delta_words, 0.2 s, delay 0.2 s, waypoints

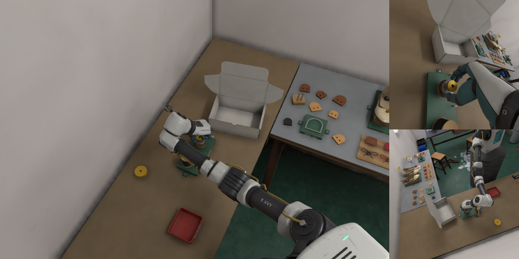R -27 1159 780, 0 100 -1, 84 1 54, 37, tips 15 21 125, 23 73 126, 7 73 125, -10 40 66, -21 39 60. Base. Camera 2051, -3 82 58, 100 4 0

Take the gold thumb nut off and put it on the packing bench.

R down 1 away 1 ccw 2 close 25t500506500i500493500m500494500r500500500l500500500 B500500500
